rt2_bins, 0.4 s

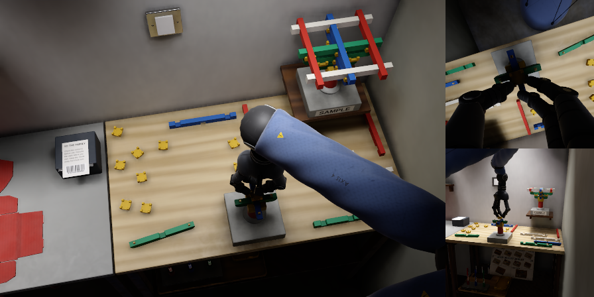R 671 -202 186, 0 4 -100, -12 99 4, 14, tips 0 -23 176, 15 21 178, -15 6 177. Base. Camera 169 -286 1343, 44 15 -88, 30 -95 -1

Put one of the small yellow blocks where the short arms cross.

0 127 127 125 129 131 126 255 128 128 128 128 127 128 128 128 128 128 128 128
